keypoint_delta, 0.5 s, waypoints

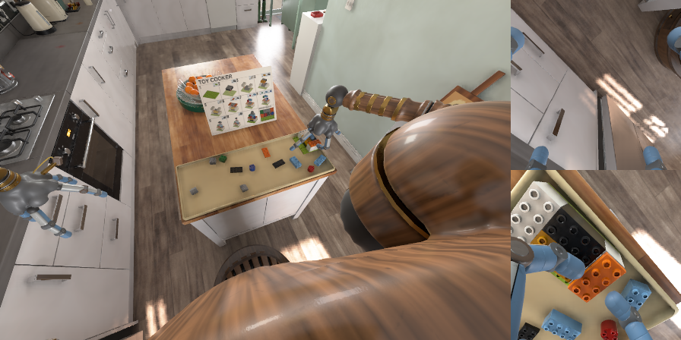R 322 703 608, 0 100 2, 38 2 -93, 39, tips 0 -30 163, 146 0 158, 0 29 163, -143 0 160. L -684 602 217, 0 100 0, 91 0 42, 195, tips 0 110 179, 110 0 179, 0 -110 179, -110 0 179. Camera 765, 0 85 53, 100 0 0

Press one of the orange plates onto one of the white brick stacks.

R500473500508501499492500503t500503500i499500501m500497500r497500497 L500500500
